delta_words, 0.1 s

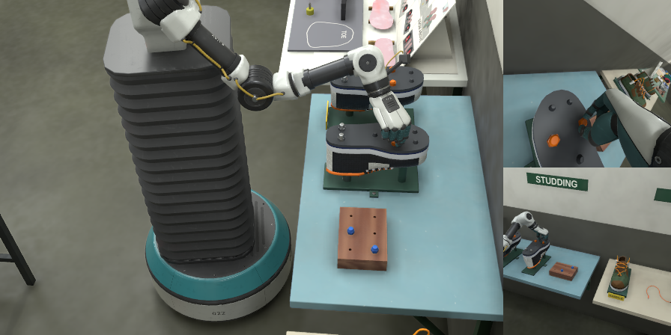R 271 1158 1240, 0 100 1, 50 1 -87, 4, tips 15 33 124, 16 59 126, 7 45 64, -10 41 57, -22 41 52. Base. Camera 1338, -6 70 71, 100 8 0

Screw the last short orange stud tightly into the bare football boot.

R away 1 cw 26 close 4t501515495i503483493m500500500r499500500l500500500 B500500500
